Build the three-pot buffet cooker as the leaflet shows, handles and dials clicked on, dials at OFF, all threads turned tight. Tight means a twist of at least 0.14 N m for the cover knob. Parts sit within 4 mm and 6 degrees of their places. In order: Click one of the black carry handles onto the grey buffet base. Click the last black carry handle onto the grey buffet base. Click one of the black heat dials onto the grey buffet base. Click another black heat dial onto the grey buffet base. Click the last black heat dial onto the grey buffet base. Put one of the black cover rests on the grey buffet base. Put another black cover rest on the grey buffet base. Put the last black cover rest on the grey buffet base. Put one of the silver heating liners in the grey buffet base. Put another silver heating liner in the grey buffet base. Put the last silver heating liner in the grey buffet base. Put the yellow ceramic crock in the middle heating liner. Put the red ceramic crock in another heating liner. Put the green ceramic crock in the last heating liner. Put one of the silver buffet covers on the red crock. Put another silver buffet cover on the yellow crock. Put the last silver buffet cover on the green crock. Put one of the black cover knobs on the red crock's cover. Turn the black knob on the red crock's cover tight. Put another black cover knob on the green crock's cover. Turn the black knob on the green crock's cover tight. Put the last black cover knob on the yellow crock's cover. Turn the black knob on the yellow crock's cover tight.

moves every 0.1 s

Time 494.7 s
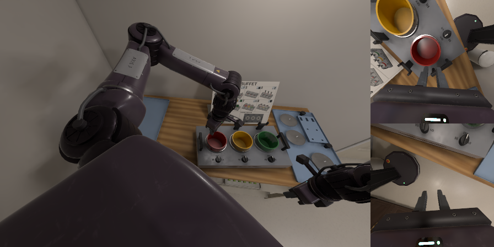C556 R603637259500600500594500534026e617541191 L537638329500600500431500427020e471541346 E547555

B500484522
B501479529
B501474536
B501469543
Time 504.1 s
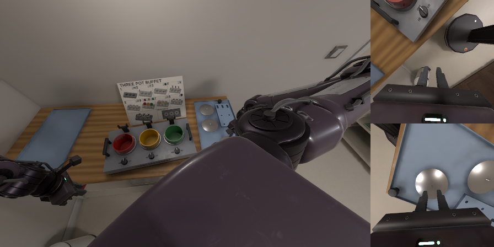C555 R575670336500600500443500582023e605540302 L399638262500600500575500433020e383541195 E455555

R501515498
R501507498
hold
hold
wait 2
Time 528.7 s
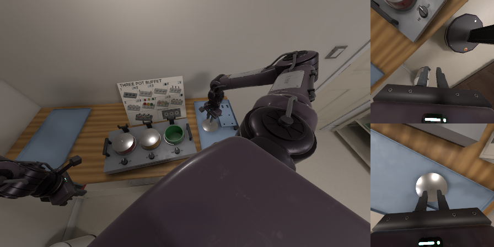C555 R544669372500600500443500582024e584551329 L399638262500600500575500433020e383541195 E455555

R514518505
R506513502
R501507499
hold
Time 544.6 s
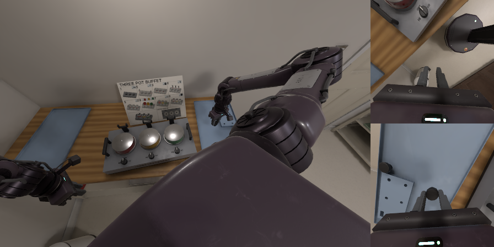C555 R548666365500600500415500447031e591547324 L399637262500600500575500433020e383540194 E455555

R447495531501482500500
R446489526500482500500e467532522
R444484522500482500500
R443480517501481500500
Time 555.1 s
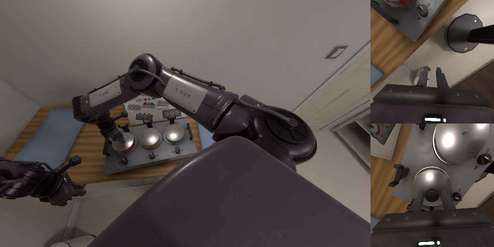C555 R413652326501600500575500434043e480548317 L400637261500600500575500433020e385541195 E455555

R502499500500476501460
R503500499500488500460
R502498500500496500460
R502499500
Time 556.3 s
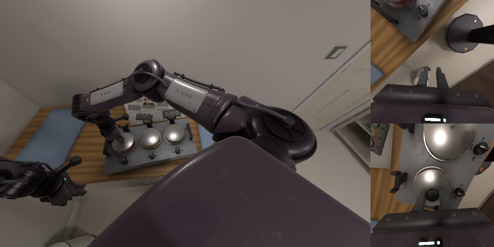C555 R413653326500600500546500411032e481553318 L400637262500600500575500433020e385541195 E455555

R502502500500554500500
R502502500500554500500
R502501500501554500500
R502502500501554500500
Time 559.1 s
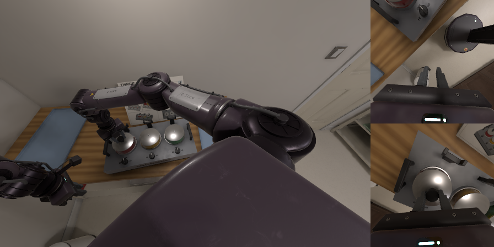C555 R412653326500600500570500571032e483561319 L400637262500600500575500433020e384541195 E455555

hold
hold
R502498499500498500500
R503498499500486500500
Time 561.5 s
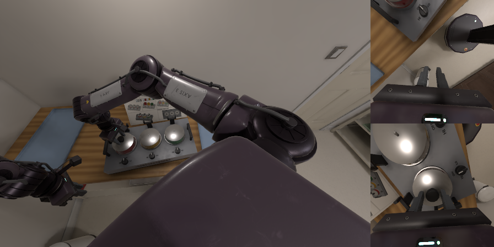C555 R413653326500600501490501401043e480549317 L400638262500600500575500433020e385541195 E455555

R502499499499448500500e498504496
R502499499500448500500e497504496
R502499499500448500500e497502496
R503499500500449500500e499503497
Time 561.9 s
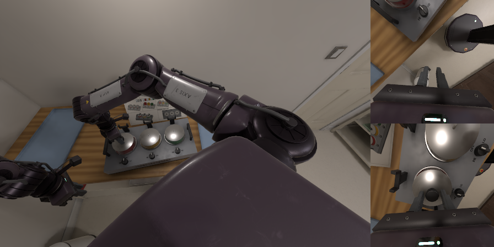C555 R413652326500600500565500424043e480549317 L400637262500600500575500433020e385541195 E455555

R503499500500452500500
R503499500499463500500
R502500499499476500460
R501499500500488500460
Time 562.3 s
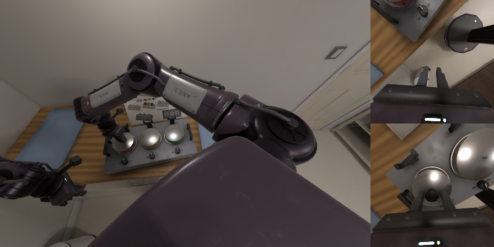C555 R413653326500600500596499471043e480547317 L400638262500600500575500433020e385541195 E455555

R502499500500496500460
hold
R503499500500501501464
hold
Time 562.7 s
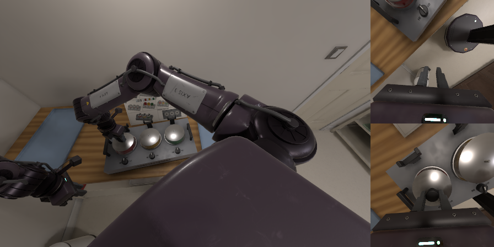C555 R413653326500600500597500475032e480547317 L400638262500600500575500433020e385541195 E455555

R502499500500500500500
hold
R502499499
hold
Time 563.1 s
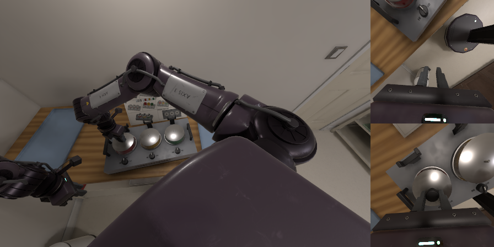C555 R413653326501600500597499475032e480547316 L400638262500600500575500433020e385541195 E455555

hold
R502499500500515501500
R502500500500530501500
R502501500500542500500
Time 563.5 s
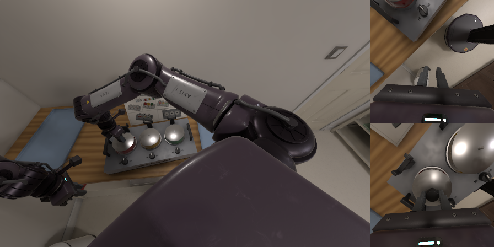C555 R413653326500600500584500446032e480548317 L400638262500600500575500433020e385541195 E455555

R502501499500550500500
R502501499501553501500
R502501499501554500500
R502501500500554500500
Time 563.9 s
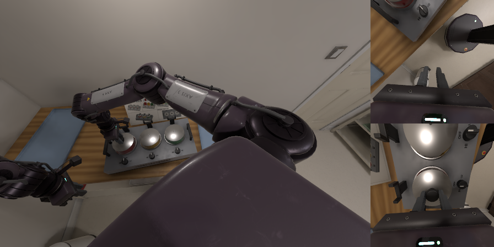C555 R412653326500600499518499402032e481554318 L400638262500600500575500433020e385541195 E455555

R502501500501554500500
R503501500501553500500
R503501500501554500500
R503501500501554500500
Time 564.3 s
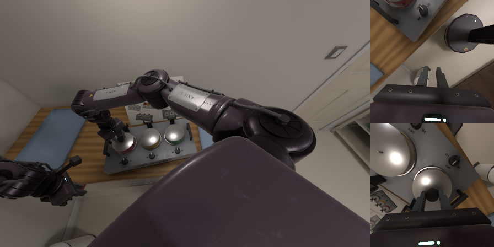C555 R412653326500600500439500421032e482559319 L400638262500600500575500433020e385541195 E455555

R503501500501554500500e496503496
R503501500500554499500
R503501499501553499500e495503493
R503501499501553499500e497500494
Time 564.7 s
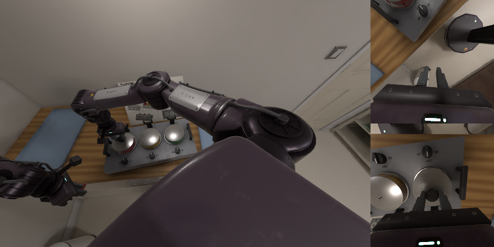C555 R412653326500600500400500492032e483560319 L400638262500600500575500433020e384541195 E455555

R503502500500554499500e496500494
R503501500500554499500
R503501500500554499500e496503493
R503501500500554499500e496499493
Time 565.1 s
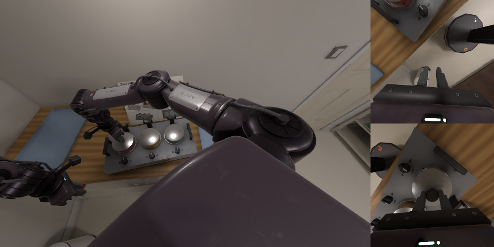C555 R412653326500600500428500569032e483560319 L400637262500600500575500433020e384541195 E455555

R503502499500553499500e496501493
R503501499500553500500e496504495
R503501500499554500500e497503495
R503501500499553500500e496501495
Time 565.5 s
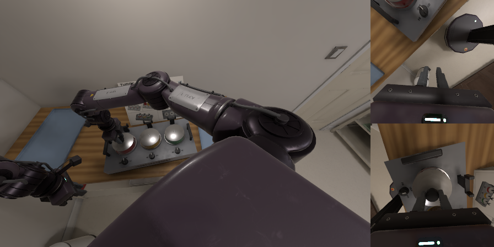C555 R412653326500600500502500600032e483560319 L400638262500600500575500433020e384541195 E455555

R503502499500550500500e496501495
R503501499499539500500
R503501499499526500511
R503501499499513500500
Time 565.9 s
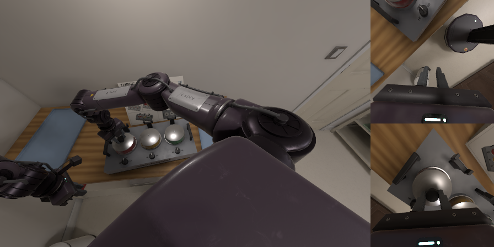C555 R413653326500600501552499586032e482561318 L400638262500600500575500433020e385541195 E455555

hold
hold
R502499500500497500500
R503499499500485500500e496495496
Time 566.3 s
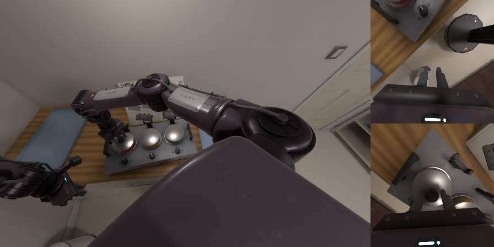C555 R413654326501600500549500587043e482562318 L400638261500600500575500433020e385541195 E455555

R503498499500470501500
R503498500500457501500
R502499500500449500500
R502499499500446500500
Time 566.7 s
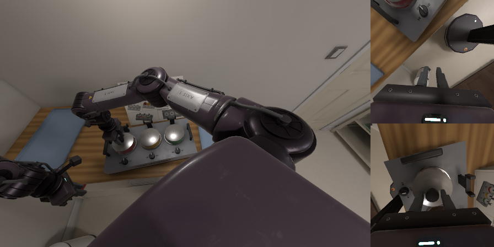C555 R413654326500600500482500598043e482558318 L400637262500600500575500433020e385541195 E455555

R502498500500445500500e494487494
R503499500500445500500
R503499499500445500500
R503499499500445500500
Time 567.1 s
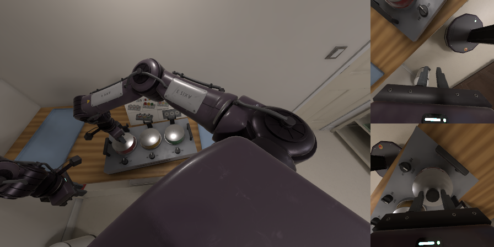C555 R413654326501600500414500550043e481552318 L400638262500600500575500433020e385541195 E455555

R502499500500445500500e495496495
R502499500500445500500e496501496
R502499499500445501500e499502499
R502499500499445501500e497503499
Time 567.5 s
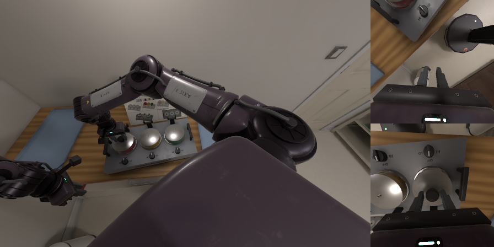C555 R413653326500600500405500468043e481549317 L400637262500600500575500433020e385541195 E455555

R503500499499445500500e497505497
R502498500500445500500e497504496
R502499500500445500500e496502495
R502499499500445500500e496502496
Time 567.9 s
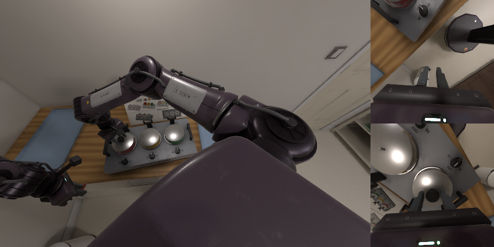C555 R413653326501600500462500407043e480549317 L400637262500600500575500433020e385541195 E455555

R502498499500445501500e499503499
R503499500500445501500e499502499
R503499500500449500500e497502496
R503500500500469500500
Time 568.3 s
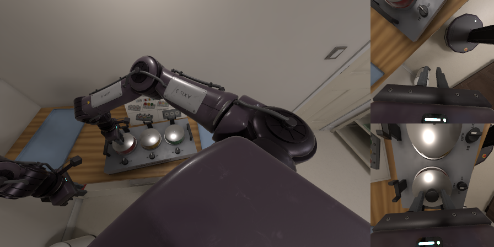C555 R413654326500600500538500407043e480549317 L400638262500600500575500433020e385541195 E455555

R502499500500490500500
R502498500500498500500
R502499499
hold
hold
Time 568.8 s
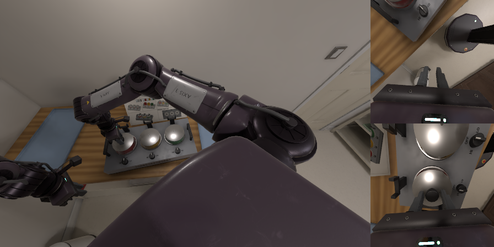C555 R413653326500600500542500409043e480549317 L400638262500600500575500433020e385541195 E455555

hold
R503499500500478500500e497504498
R503499500500457500500e499503497
R502499499500460500500e497505497
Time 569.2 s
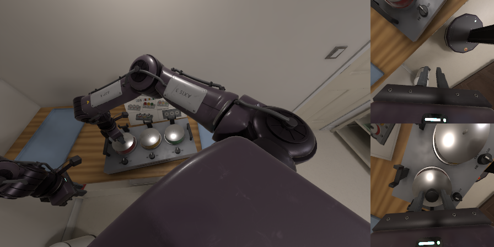C555 R413653326500600500574500433043e480549317 L400637262500600500575500433020e385541195 E455555

R502499499500473500460
R503499500500486500460
R502499500500496500460
hold
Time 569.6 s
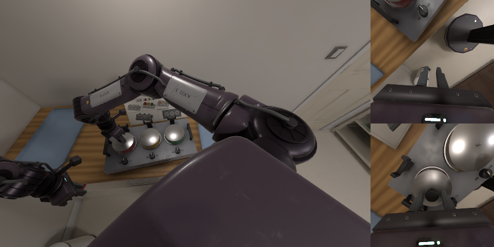C555 R413653326500600500585500448037e480549317 L400637262500600500575500433020e385541195 E455555

hold
R503499500500500500467
R503499500500502500500
R502499500500515500500
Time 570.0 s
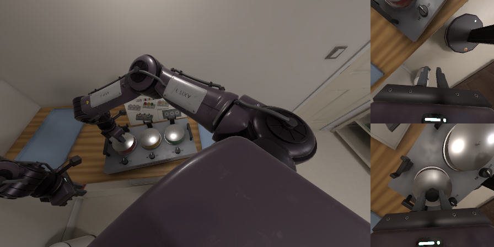C555 R413653326501600500583500444032e480549317 L400637262500600500575500433020e385541195 E455555

R502500500500530501500
R502500500500543501500
R502501500500551500500
R502501499500554500500
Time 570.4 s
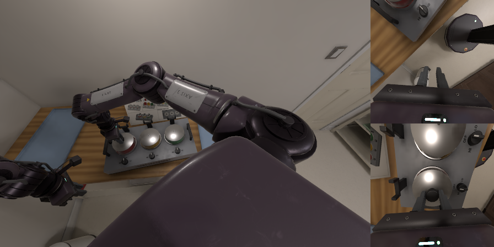C555 R413653326501600500528500404032e481553318 L400637262500600500575500433020e385541195 E455555

R502501499500555501500
R503501500500556500500
R503501500500555500500
R503501499501555500500
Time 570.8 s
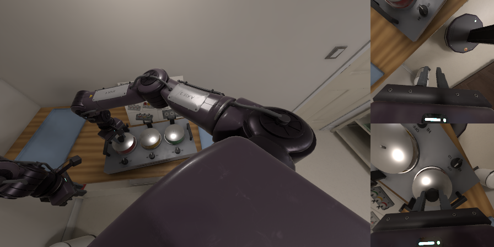C555 R413653326500600500446500416032e482559319 L400637262500600500575500433020e385541195 E455555

R503501500501556500500e496508495
R503502500500556500500e496505495
R503503500501555500500e495503495
R503504500501555500500
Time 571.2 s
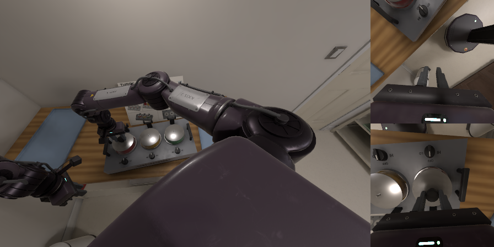C555 R412653326500600500401500486032e482560319 L400638262500600500575500433020e384541195 E455555

R503505500500555500500e496507495
R503506500500555500500e494505494
R503506500500555500500e495505494
R503506500500555500500e496507495
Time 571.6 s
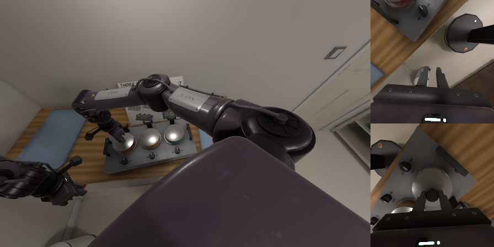C555 R412654327500600500425500566032e482562319 L399638262500600500575500433020e384541196 E455555

R503506500500552500500
R503506500500541500500
R503506500500530500500
R503506500500523500500
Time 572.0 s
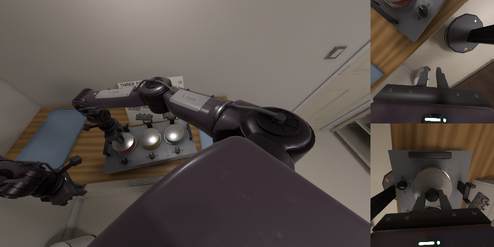C555 R412654327500600500474500596032e482564318 L399638262500600500575500433020e384541195 E455555

R503506500500520500500
R503506499500519500500
R503506499500519500500
R503506500499518500500
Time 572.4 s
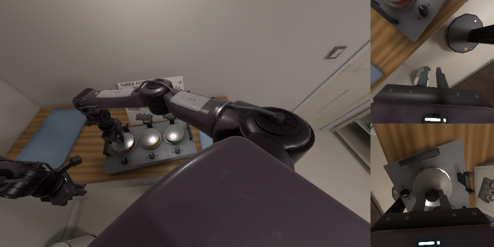C555 R412654326500600500503500600032e483566318 L399638262500600500575500433020e384541195 E455555

R503506500500518500500
R503506499500519500500
R503506500500519500500
R503506500500519500500
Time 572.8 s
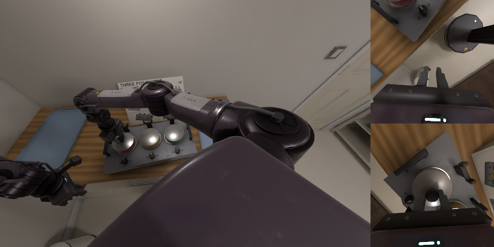C555 R412654327500600500531500595032e483567318 L399638262500600500575500433020e384541195 E455555

R503506500500519500500
R503506499500519500500
R503506499500520500500
R503506500500520500500
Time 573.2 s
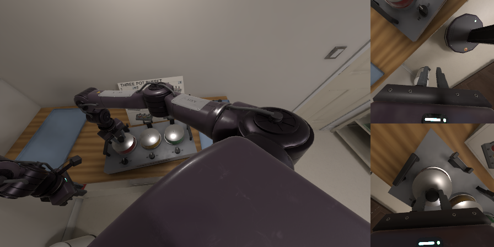C555 R412654326500600500557500582032e483568317 L399638262500600500575500433020e384541195 E455555

R503506500500519500500
R503506500500517500500
R504506500500514500500
R504506500500508500500
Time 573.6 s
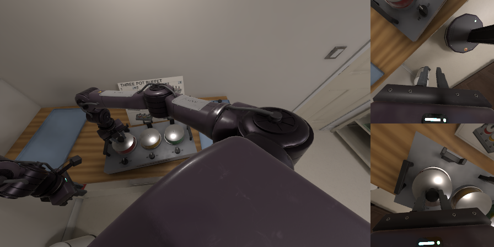C555 R412654327500600501574500567032e483569317 L399638262500600500575500433020e384541195 E455555

hold
hold
R503503500
R503501500499501500518
R503500500
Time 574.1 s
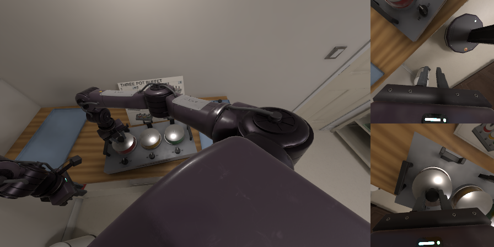C555 R412654326500600500575500566032e484569317 L400638262500600500575500433020e385541195 E455555

hold
R503500499500500500500
hold
hold
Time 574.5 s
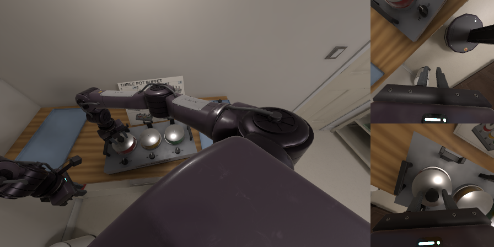C555 R413654326500600500575500566050e484569317 L400638262500600500575500433020e385541195 E455555

hold
hold
R503490500
R505481501e501488506
R513479507e509484516
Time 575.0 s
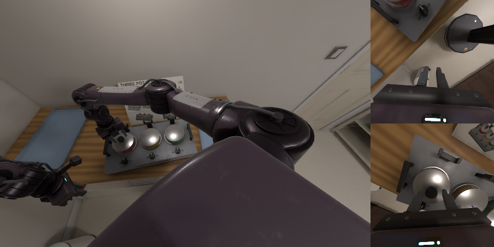C555 R414649327500600500575500566050e485567319 L400638262500600500575500433020e385541195 E455555

R524480514e519484524
R538483523e532481532
R549488529500499500500e541475535
R556494531e546478532
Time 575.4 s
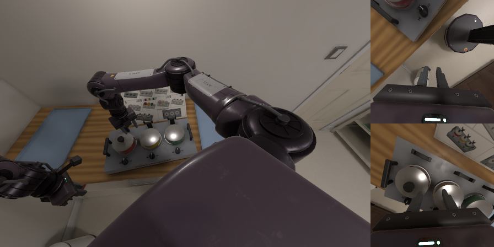C555 R431642338500600501574500567050e500558334 L400638262500600500575500433020e385541195 E455555

R558497530e548488526
R558499529
R557502528
R557504526
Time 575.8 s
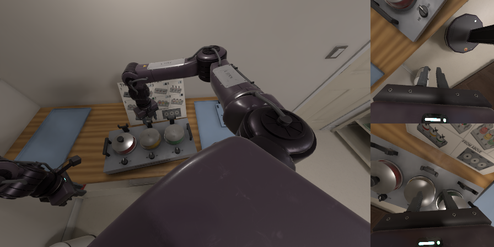C555 R456642351500600501574500567050e524554344 L400637261500600500575500433020e384540194 E455555

R558506524
R560507521499499499500
R560508519
R559509518e544496495
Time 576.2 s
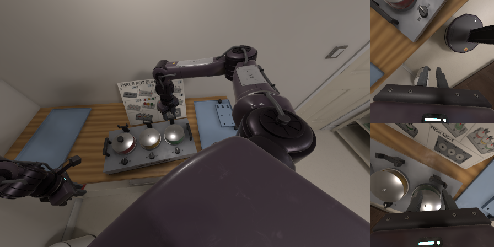C555 R482646360500600500574500568050e548555344 L400637261500600500575500433020e384541194 E455555

R560511516
R560512513
R560514511501499500500
R560515510
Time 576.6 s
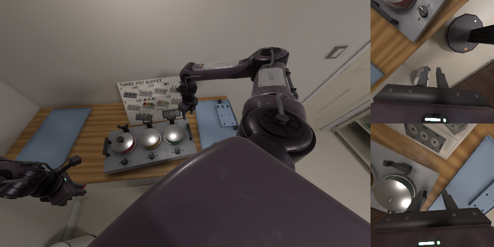C555 R509652367500600500573500568050e568553339 L399637262500600500575500433020e384541194 E455555

R560517507500500500500
R559520505
R558523504
R557524502
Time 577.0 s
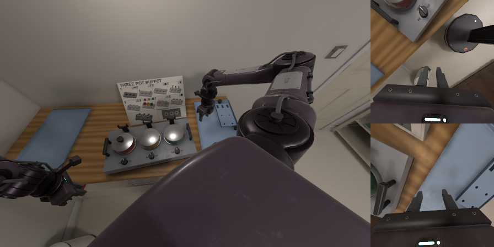C555 R535662370500600500573500568050e582553331 L399637262500600500575500433020e384541194 E455555

R558523500500499500500
R558521498
R559519496
R560512494
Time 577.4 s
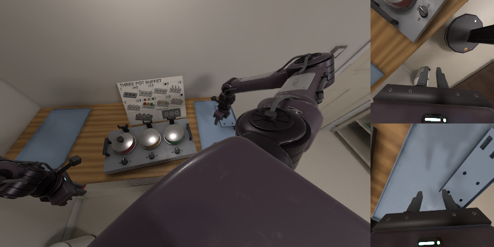C555 R562672369500600499572500569050e590551324 L399637262500600500575500433020e383541194 E455555

R560504493
R556498492
R549494492e514494484
R540496493
